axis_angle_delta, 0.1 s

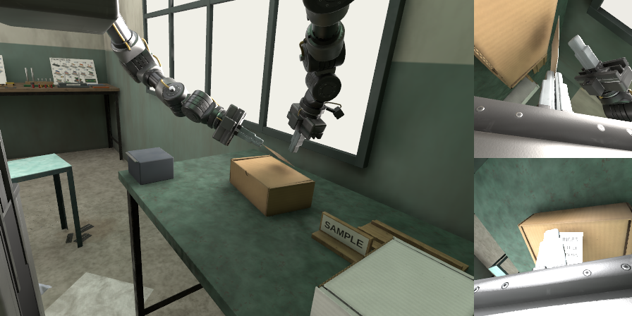R 612 55 141, 1 37 -93, -2 -93 -37, 0. L 506 85 159, 65 -65 -39, 50 -1 86, 0. Base. Camera 95 -570 372, 44 84 -33, 89 -45 6

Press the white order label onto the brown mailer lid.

right position: -1.9 0.1 -0.7; rotation: 0.02 -0.02 1.00 0.4; gripper: 0.0
left position: -0.8 0.0 -3.2; rotation: -0.11 -0.19 0.98 0.5; gripper: 0.0
base: 0.0 0.0 0.0
